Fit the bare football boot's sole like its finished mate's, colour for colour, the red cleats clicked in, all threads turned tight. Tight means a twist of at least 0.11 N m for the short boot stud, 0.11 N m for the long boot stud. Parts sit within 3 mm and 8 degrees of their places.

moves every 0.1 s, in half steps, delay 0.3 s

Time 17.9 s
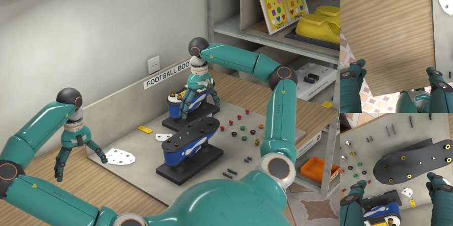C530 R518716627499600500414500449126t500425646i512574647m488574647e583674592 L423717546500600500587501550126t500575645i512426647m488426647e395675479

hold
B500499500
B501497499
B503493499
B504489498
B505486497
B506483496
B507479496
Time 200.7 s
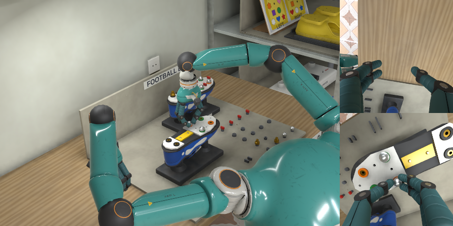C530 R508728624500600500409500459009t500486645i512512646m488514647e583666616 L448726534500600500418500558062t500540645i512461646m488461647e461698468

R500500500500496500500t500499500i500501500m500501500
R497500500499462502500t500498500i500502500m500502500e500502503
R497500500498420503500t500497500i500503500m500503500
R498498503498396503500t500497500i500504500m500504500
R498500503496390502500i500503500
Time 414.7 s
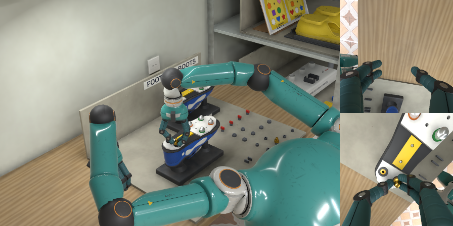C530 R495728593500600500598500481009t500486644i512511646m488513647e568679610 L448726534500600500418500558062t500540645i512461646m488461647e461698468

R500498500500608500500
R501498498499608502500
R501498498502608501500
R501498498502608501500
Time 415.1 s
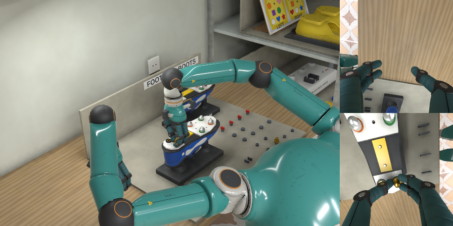C530 R496728593501600500545500411009t500486645i512511646m488512647e569674608 L448726534500600500418500558062t500540645i512461646m488461647e461698468

R501498498500608500500
R501498498500608500500
R501498498500600500500e505480481
R501498498500564500500
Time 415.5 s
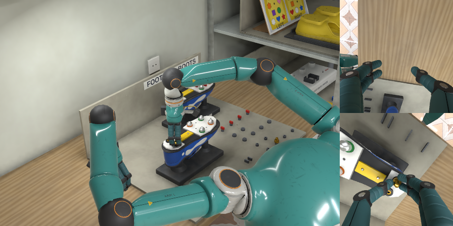C530 R496728593500600500467500406009t500485645i512510646m488512647e570671606 L448726534500600500418500558062t500540645i512461646m488461647e461698468

R503498500500524500500
hold
hold
Rt500505498i500497499m500494498
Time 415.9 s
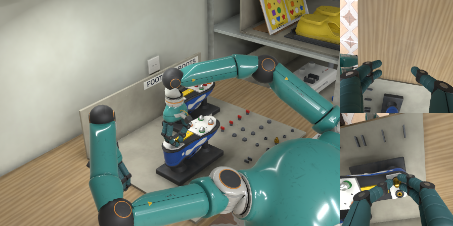C530 R496728592500600500420500440009t500485645i512510646m488512647e571668603 L448726534500600500418500558062t500540645i512461646m488461647e461698468

R501498498500490500500t500502499i500499499m500498499
R500498500500454500500t500499500i500501500m500501500
R500498500500414500500t500498500i500502500m500502500
R499500502500396500500t500497500i500503500m500503500
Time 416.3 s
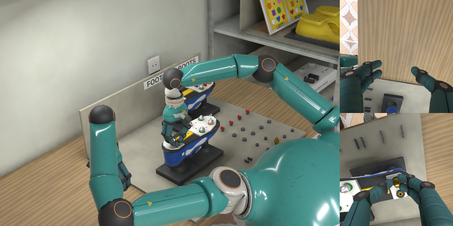C530 R496728592500600500421500439010t500485645i512510646m488513647e571668603 L448726534500600500418500558062t500540645i512461646m488461647e461698468

R497502500500394500500t500497500i500504500m500503500
R497502500500394500500i500503500
R497500500500394500500i500504500m500504499
R499500502500394500500m500503499
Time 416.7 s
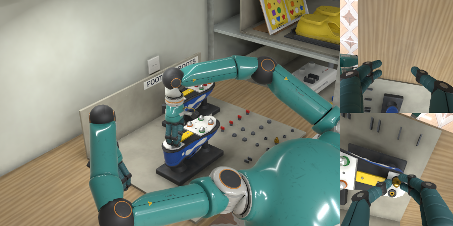C530 R496727592500600500480500402016t500481645i512513646m488516647e570671606 L448726534500600500418500558062t500540645i512461646m488461647e461698468

R497500500500394500500i500503500
R498500499501394498500
R498502499500394500500m500499500
R498502499498394499500m500499500
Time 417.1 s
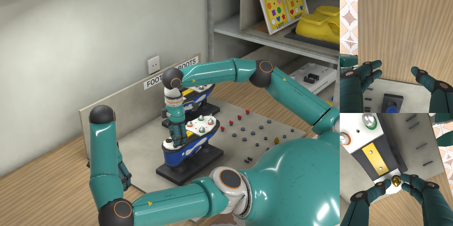C530 R496727593500600500547500412020t500480645i512517646m488519647e569674608 L448726534500600500418500558062t500540645i512461646m488461647e461698468

R498500499498394499500e497508500
R500500497500394500500
R500500497500394500500
R501500498500394500500
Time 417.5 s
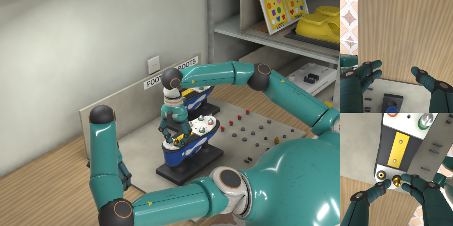C530 R495728592500600499598500482021t500480645i512518646m488518646e568679610 L448726534500600500418500558062t500540645i512461646m488461647e461698468

R501500498500394500500
R501500498500394500500
R501500498500394500500
R503500500500394500500
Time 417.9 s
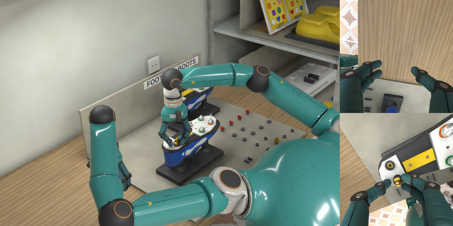C530 R495727592500600500587500549021t500480645i512518646m488518646e567680610 L448726534500600500418500558062t500540645i512461646m488461647e461698468

R503500500498392499500
R503500500498394499500
R503502500500394500500
R502500501500394500500
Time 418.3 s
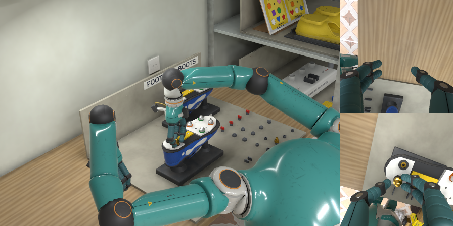C530 R496727592500600500515500599021t500480645i512518646m488518646e567684612 L448726534500600500418500558062t500540645i512461646m488461647e461698468

R502500501500394500500
R502500501500394500500
R502500501498394499500
R500500503500394500500
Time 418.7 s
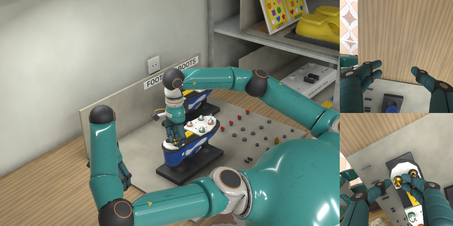C530 R496727592500600500440500580021t500480645i512518646m488518646e566686613 L448726534500600500418500558062t500540645i512461646m488461647e461698468

R500500503500398500500
R502500501501428498500
R500500500500462500500
R500500500500484500500
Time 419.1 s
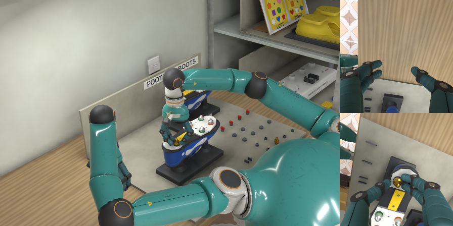C530 R497727592500600500401500514021t500480645i512518646m488518646e566688614 L448726534500600500418500558062t500540645i512461646m488461647e461698468

hold
hold
R500500500500500500500
hold
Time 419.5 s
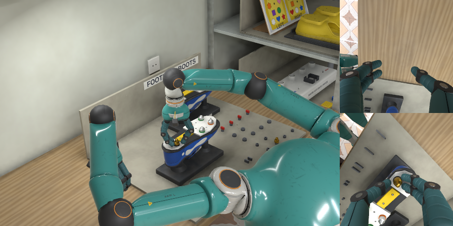C530 R497728592500600500400500496021t500480645i512518646m488518646e566689614 L448726534500600500418500558062t500540645i512461646m488461647e461698468

hold
Rt500504500i500496500m500495500
hold
R500500500500502500500i500496500m500495500
Rt500504500i500496500m500500499
R501500498500502500500i500496501m500501500
Rt500504500i500501500
Rt500501499i500498499m500497499
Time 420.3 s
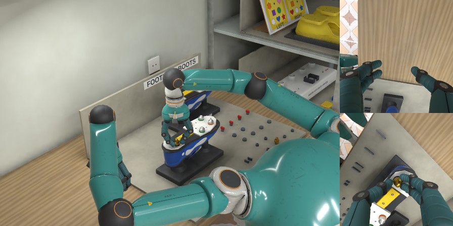C530 R497728592500600500400500497013t500485645i512515646m488515647e566689614 L448726534500600500418500558062t500540645i512461646m488461647e461698468

R498500499500508500500t500503498i500495497m500493498
R498500499500546500500t500506497i500492497m500491497
R500498497500586500500t500504499i500496499m500495499e501488496
R500498497500604500500
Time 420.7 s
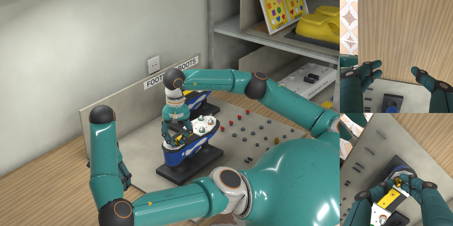C530 R497728592500600500400500500011t500486645i512514646m488515646e566689614 L448726534500600500418500558062t500540645i512461646m488461647e461698468

R500498497500606500500
R500498497502608501500m500495498
R497500498502608501500
R497500498500608500500
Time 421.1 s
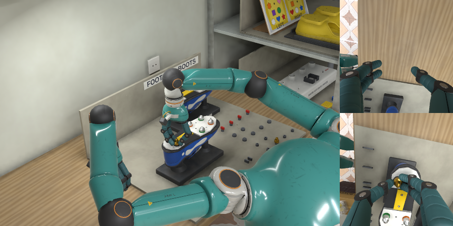C530 R496728592501600500424501565010t500487645i512513647m488515647e566687613 L448726534500600500418500558062t500540645i512461646m488461647e461698468

R498500499500608500500
R498498499502608501500i500496498e502484494
R498498499502608501500
R498500499502608501500t500504498i500495498
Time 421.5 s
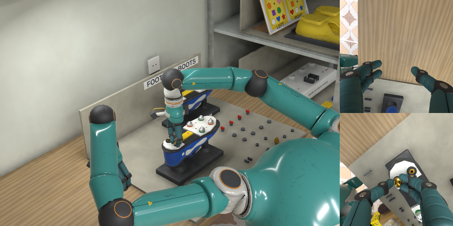C530 R496728591501600500485500599010t500487645i512513647m488514646e566685612 L448726534500600500418500558062t500540645i512461646m488461647e461698468

R497500500500608500500t500505498
R497498500499608502500i500494498m500495498
R500498500502608501500t500506498m500494498
R500498500500608500500e506480492
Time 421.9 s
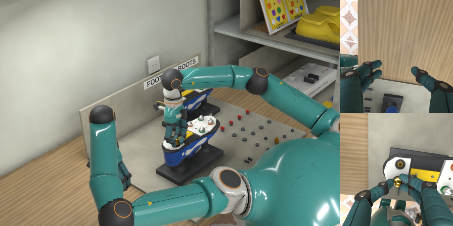C530 R495728592500600500569500573010t500487645i512513646m488514646e566682611 L448726534500600500418500558062t500540645i512461646m488461647e461698468

R500498500500608500500t500506497
R500498500502608501500m500495498
R500498500502606501500
R502498501500606500500
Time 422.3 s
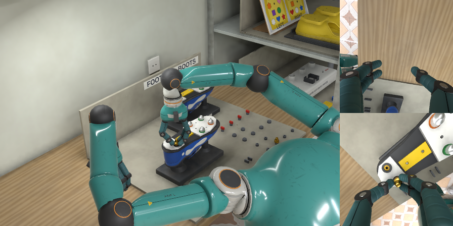C530 R495728592500600500600500500009t500487645i512513646m488513646e567679610 L448726534500600500418500558062t500540645i512461646m488461647e461698468

R502498501500608500500
R501498498500608500500t500505498i500496498m500497499
R501498498500608500500m500498499
R503498500500608500500t500506498
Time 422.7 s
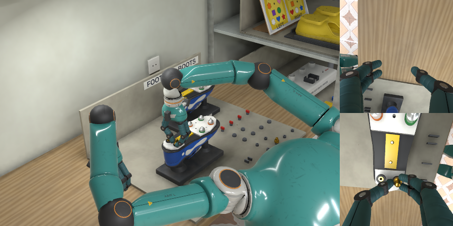C530 R495728593500600500569500428009t500486645i512513646m488513646e568676609 L448726534500600500418500558062t500540645i512461646m488461647e461698468

R504498498502608501500t500507497i500496498m500497499
R502498497502608501500i500495498m500496499
R502498497500608500500t500508497e505478484
R502498497500608500500
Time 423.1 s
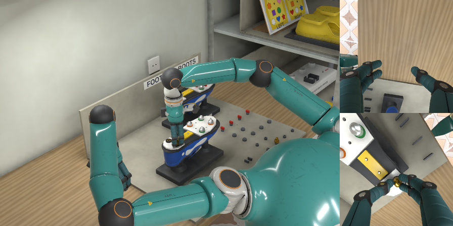C530 R496728593500600500496500400010t500486645i512512646m488513646e570673607 L448726534500600500418500558062t500540645i512461646m488461647e461698468

R502498497500600500500
R502498497500562500500
R501498496500522500500
hold
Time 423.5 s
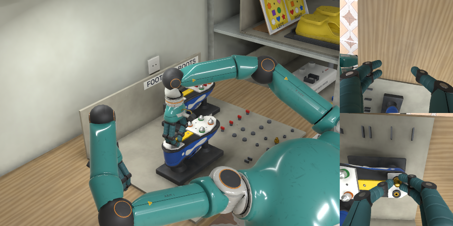C530 R496728593500600500426500432009t500486645i512512646m488513646e571669604 L448726534500600500418500558062t500540645i512461646m488461647e461698468

hold
Rt500504498i500498499m500498499
R500498497500490500500t500501500i500500501m500499500
R498498499499454502500t500499500i500502500m500502500
R498500499496416502500t500498500i500503500m500503500
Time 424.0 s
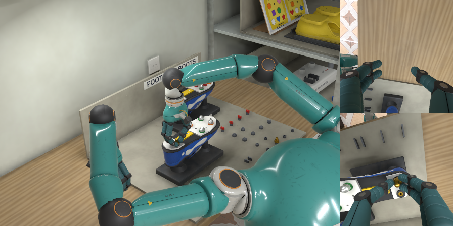C530 R496728593500600500420500440010t500486645i512512646m488513646e571668603 L448726534500600500418500558062t500540645i512461646m488461647e461698468

R499500502496396502500t500498500i500503500m500504500
R496500502496394502500t500499499
R496500502496394499500t500499499
R496502499496394499500
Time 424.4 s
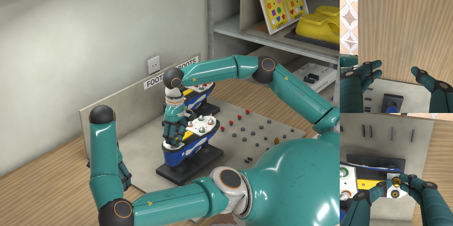C530 R496727592499600498451498413015t500483645i512514646m488515646e571670605 L448726534500600500418500558062t500540645i512461646m488461647e461698468

R496502499497394500500
R498500499500394500500i500502500
R498500499500394500500t500499501m500501500
R500500497500394500500i500502500
